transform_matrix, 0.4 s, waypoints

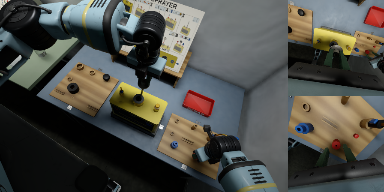R 442 -419 63, 0 0 -100, 76 -66 0, 45. L 498 -77 318, -1 0 -100, 7 -100 0, 19. Base. Camera 222 -203 769, 43 19 -88, 49 -87 6
right matrix: 0.655 0.755 0.000 0.442 0.755 -0.655 0.003 -0.419 0.002 -0.002 -1.000 0.063; gripper: 0.045
left matrix: 0.997 0.075 -0.008 0.498 0.075 -0.997 0.002 -0.077 -0.008 -0.002 -1.000 0.318; gripper: 0.019
base: 0.000 0.000 0.000

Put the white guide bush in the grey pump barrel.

left matrix: 0.997 0.076 -0.009 0.494 0.076 -0.997 0.001 -0.077 -0.008 -0.002 -1.000 0.310; gripper: 0.014
